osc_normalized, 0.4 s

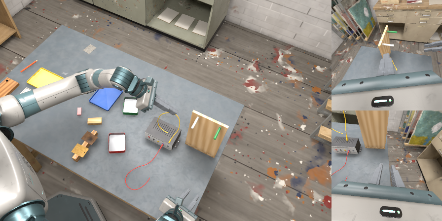R 609 -354 157, 74 27 -62, 35 -94 0, 30. L 702 -68 327, 57 -51 -64, -67 -75 0, 0. Base. Camera 283 -553 1323, 33 43 -84, 83 -55 5

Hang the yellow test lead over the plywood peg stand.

[0.000, 0.000, 0.000, 0.000, 0.000, 0.000, 0.53, -0.078, -0.488, 0.029, -0.012, -0.005, -0.175, 0.99, 0.000, 0.000, 0.000]
